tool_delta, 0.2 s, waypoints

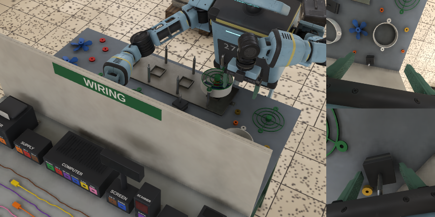R -227 1408 1251, -1 100 1, 28 1 -96, 78. L 303 1080 1119, 0 100 0, 86 0 -51, 110. Base. Camera 1445, 1 73 69, 100 -1 0

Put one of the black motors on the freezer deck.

R500499499500500500466 L500500500 B500500500
